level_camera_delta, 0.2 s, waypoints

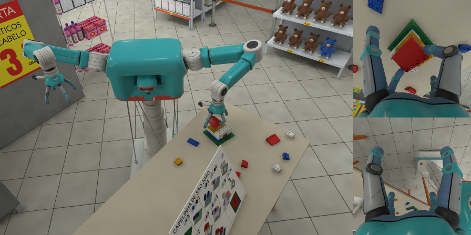R -586 811 1006, 0 100 0, 69 0 72, 126, tips 0 -73 123, 72 0 123, 0 72 123, -72 0 123. L 182 1028 1023, 1 100 -1, -59 2 81, 57, tips 0 37 120, 79 0 121, 0 -34 115, -76 0 122. Base. Camera 1137, -2 70 71, 100 3 0

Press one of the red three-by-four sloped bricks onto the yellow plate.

R500500500i500500500m500500500 L499506501501501501486t500490497i500500500m500514495r499500499 B500500500
